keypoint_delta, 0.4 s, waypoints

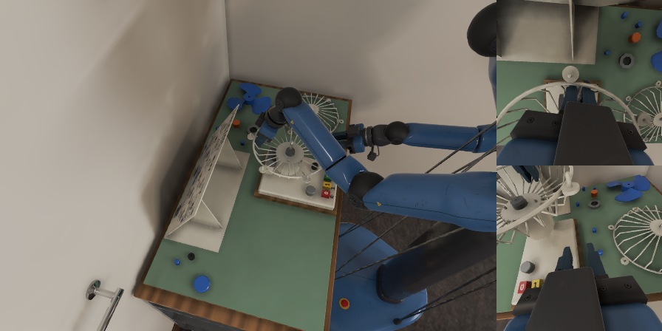R 292 855 691, -83 50 24, 27 0 96, 30. L 40 803 657, -32 94 13, 38 0 92, 12. Base. Camera 1806, 0 82 57, 100 0 0

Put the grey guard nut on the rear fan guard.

R500500500 L517460486498499500499499500 B500500500
